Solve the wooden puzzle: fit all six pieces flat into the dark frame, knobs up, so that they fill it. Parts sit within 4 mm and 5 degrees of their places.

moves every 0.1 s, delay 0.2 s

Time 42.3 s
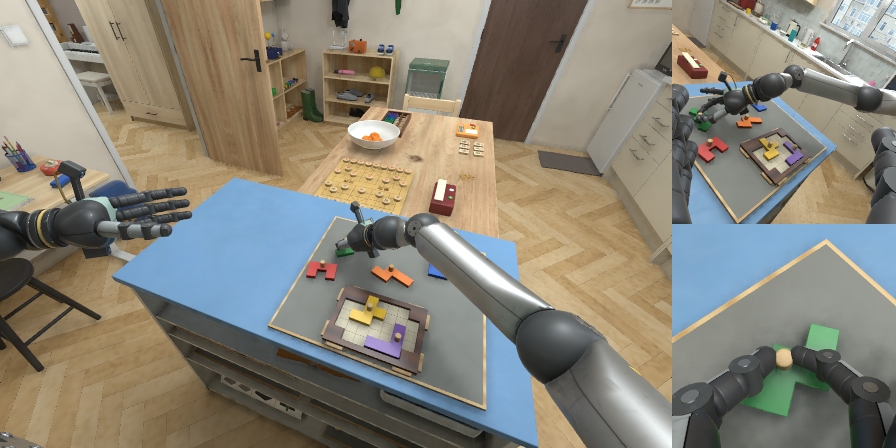C541 R507649403462568562583496555008t500486644i523596635m500512645r477596635e572594292 L429577340595507529530465411126t500576645i523426647m500426647r477426647e367516264

R501499498
hold
hold
R501498498i500498501m500472485r500498501
hold
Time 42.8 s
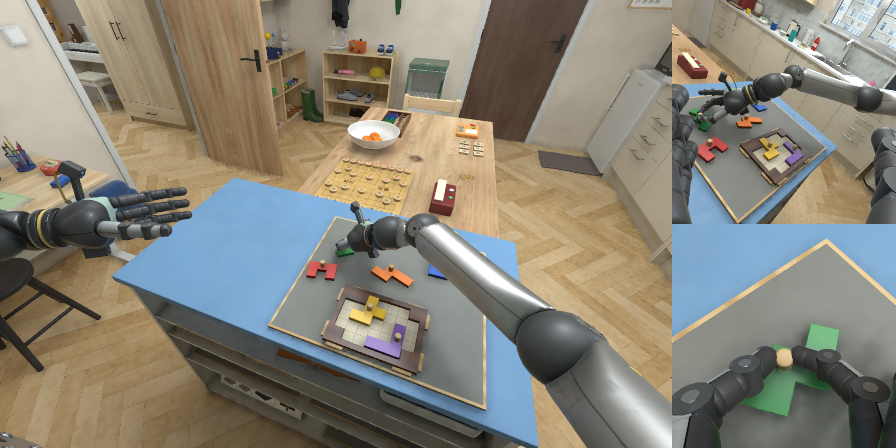C541 R507649403462568562583496555008t500487644i523589640m500512645r477589640e572594292 L429577340595507529530465411126t500576645i523426647m500426647r477426647e367516264

Ri500498501r500498501
Ri500508494r500508494
Ri500510493r500510493
Ri500510493r500510493
Ri500510492r500510492
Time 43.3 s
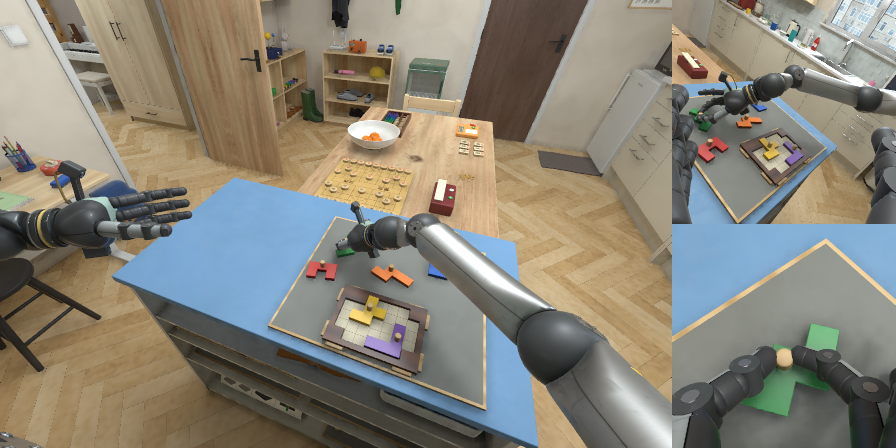C541 R507649403462568562583496555008t500487644i523590639m500512645r477590639e572594292 L429577340595507529530465411126t500576645i523426647m500426647r477426647e367516264

Ri500507494r500507494
Ri500506495r500506495
hold
hold
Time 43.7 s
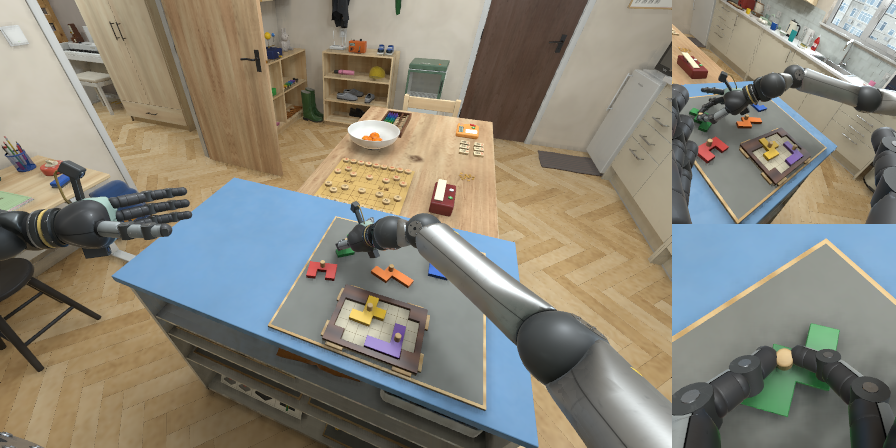C541 R507649403462568562583496555008t500487644i523601630m500512645r477601630e572594292 L429577340595507529530465411126t500576645i523426647m500426647r477426647e367516264

hold
hold
R501489499
R501479498501501500500
R501472491501503500500
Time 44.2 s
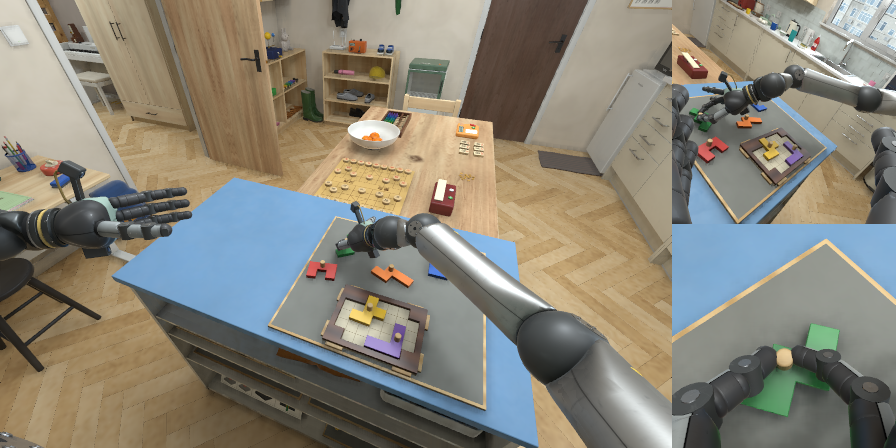C541 R507647403462568562583496555008t500487644i523604628m500512645r477604628e572593292 L429577340595507529530465411126t500576645i523426647m500426647r477426647e367516264

R501471481500505500500e511507494
R503478467500508500500e511526483
R504488454500511500500e507544472
R505494447500514500500e500552464
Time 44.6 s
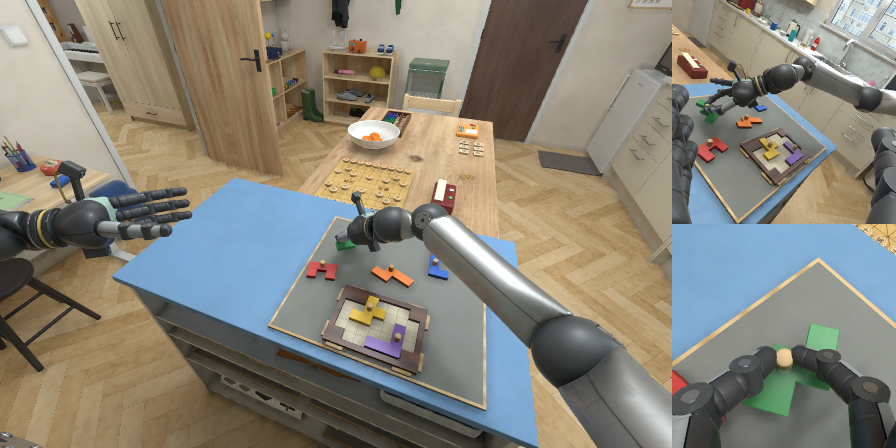C541 R507636396467568566587496549007t500487644i523604628m500512645r477604628e578598288 L429577340595507529530465411126t500576645i523426647m500426647r477426647e367516264

R505497446500515500500e491552460
R504499445500516500500e485548457
R504500446500517500500e488539459
R504500445500517500500e499526465
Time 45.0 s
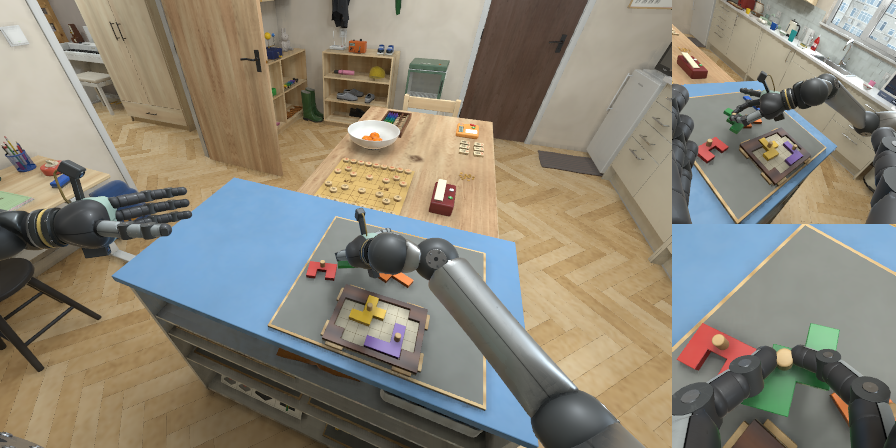C541 R510635373482568571596496529007t500487644i523604628m500512645r477604628e576620271 L429576341595507529530466411126t500576645i523426647m500426647r477426647e367516264

R504500446500516500500e514511478
R504501445499515500500e525498490
R504502449499513499500e528488502
R504505455500510499500
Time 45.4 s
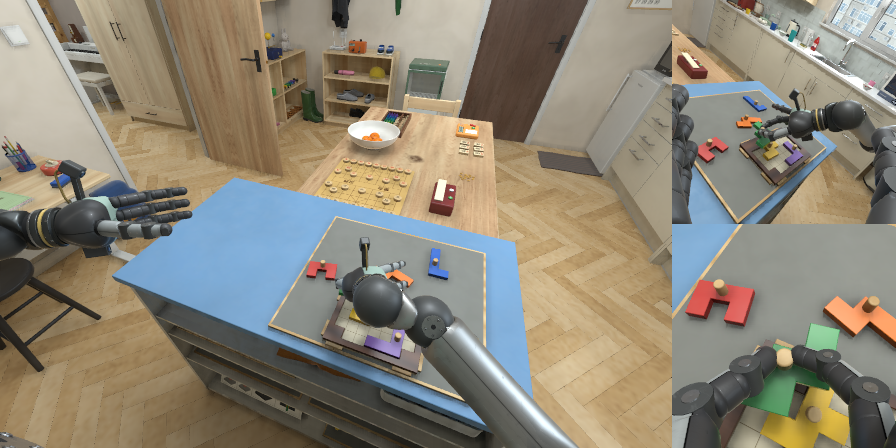C541 R512635350499568574600496505007t500487644i523604628m500512645r477604628e581627260 L429577341595507529530465411126t500576645i523426647m500426647r477426647e367516264

R504509462500508500500
R502514476e515487508
R501516487e510488508
R501512495e505492506
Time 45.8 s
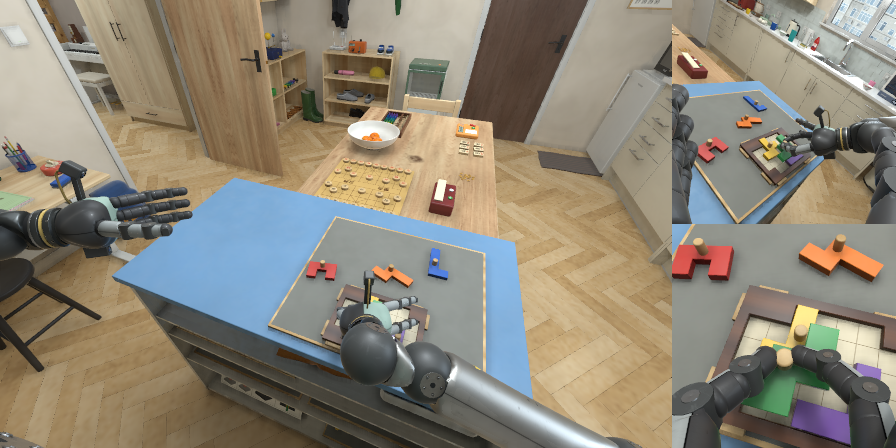C541 R513638335507568573600496494007t500487644i523604628m500512645r477604628e592619263 L429577341595507529530465411126t500576645i523426647m500426647r477426647e367516264

R500507498
R501503499
R501501498
hold
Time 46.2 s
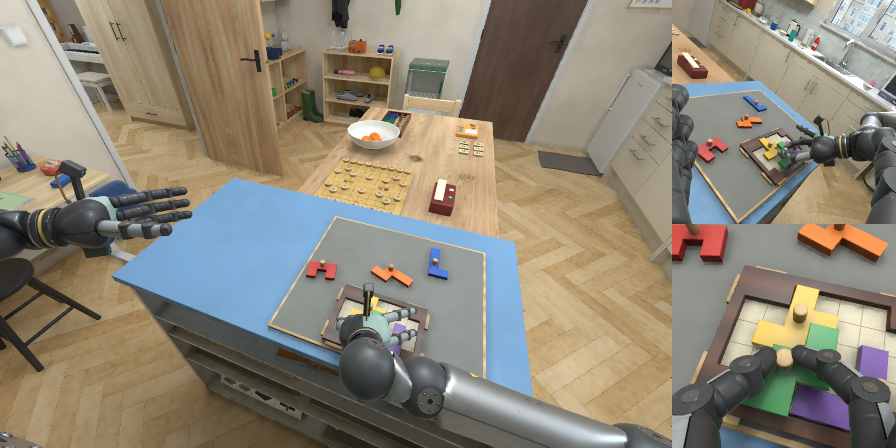C541 R513642334507568573600496494007t500487644i523604628m500512645r477604628e594617265 L429577341595507529530465411126t500576645i523426647m500426647r477426647e367516264

hold
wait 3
R500500499
hold
hold
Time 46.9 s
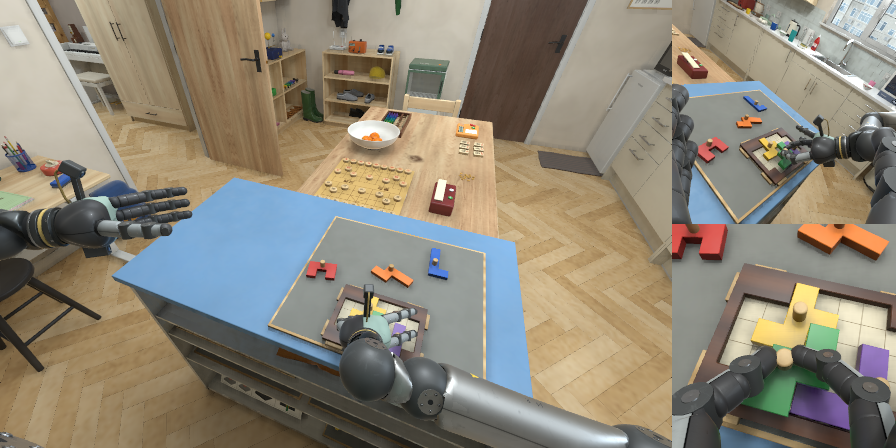C541 R513642334507568573600496494007t500487644i523604628m500512645r477604628e594617265 L429576341595507529530465411126t500576645i523426647m500426647r477426647e367516264

R501499499
hold
R501500499500501500500
R502502499e500497503
R502504500e501496503
R502504500e500497503
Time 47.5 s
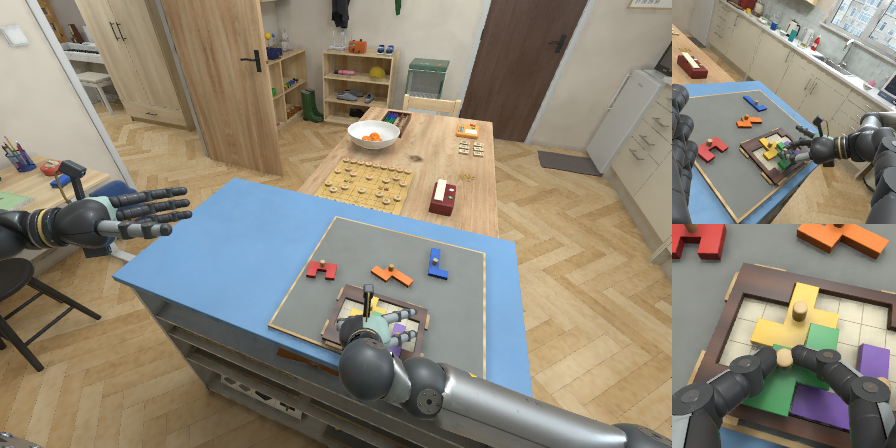C541 R513643334508568573600496493007t500487644i523604628m500512645r477604628e594616266 L429577341595507529530465411126t500576645i523426647m500426647r477426647e367516264

R502503499e499498502
R501503498e499499501
R501503498500500500500e499499501
R501504499e499499501
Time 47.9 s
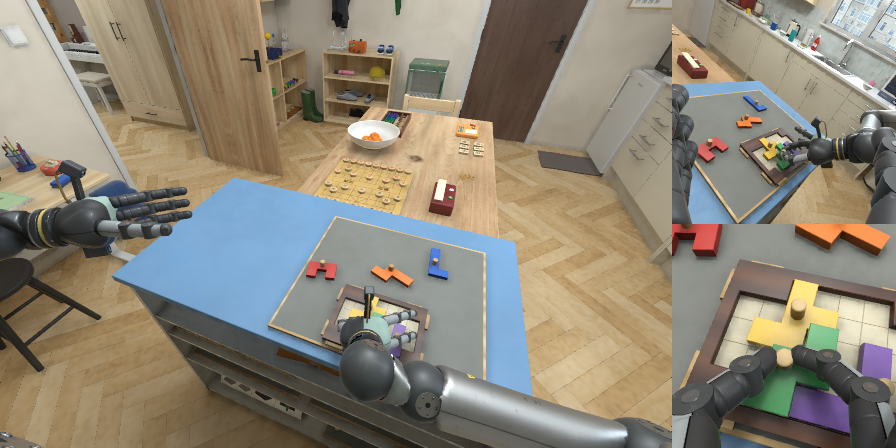C541 R514645334508568573600496493007t500487644i523604628m500512645r477604628e595615266 L429577341595507529530465411126t500576645i523426647m500426647r477426647e367516264

R501505499e499498502
R500505499e499498503
R500503499500501500500e498498503
R500502498e498499502
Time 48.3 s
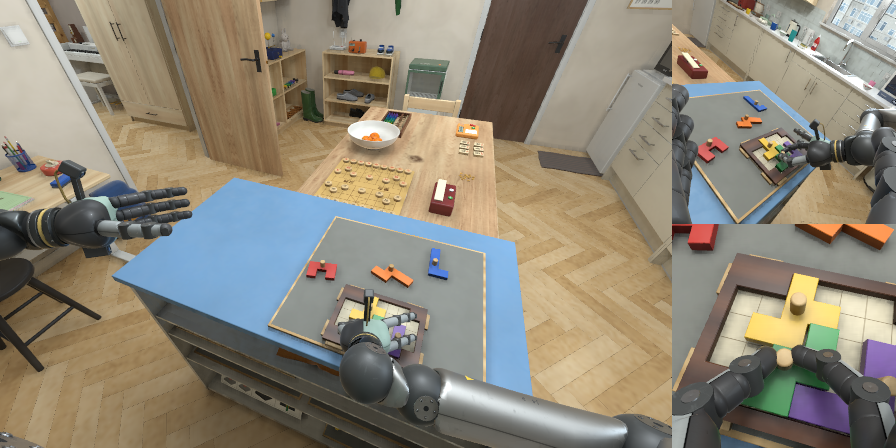C541 R514647334508568573600496493007t500487644i523604628m500512645r477604628e595614267 L429576341595507529530465411126t500576645i523426647m500426647r477426647e367516264

R501501498500500500500e499500500
hold
hold
hold
